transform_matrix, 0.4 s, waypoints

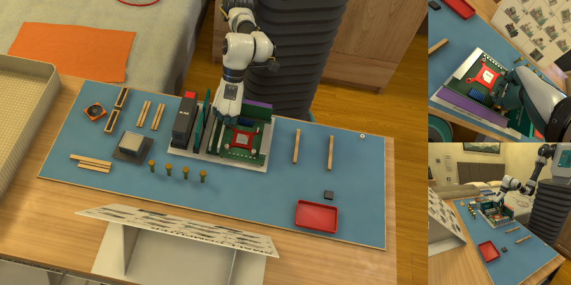R 460 -286 76, -15 7 -99, 93 -33 -16, 6, tips 15 32 125, 16 61 125, 7 44 73, -10 41 65, -22 39 59. Base. Camera 1215 -494 1113, -54 11 -83, 14 99 5
matrix: 0.334 0.931 -0.146 0.460 0.942 -0.328 0.065 -0.286 0.013 -0.159 -0.987 0.076; gripper: 0.006; thumb: 0.015 0.032 0.125; index: 0.016 0.061 0.125; middle: 0.007 0.044 0.073; ring: -0.010 0.041 0.065; little: -0.022 0.039 0.059
base: 0.000 0.000 0.000

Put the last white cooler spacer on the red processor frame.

matrix: 0.284 0.947 -0.151 0.462 0.959 -0.278 0.059 -0.279 0.014 -0.161 -0.987 0.087; gripper: 0.011; thumb: 0.015 0.027 0.125; index: 0.015 0.066 0.125; middle: 0.006 0.044 0.075; ring: -0.010 0.040 0.065; little: -0.021 0.039 0.059
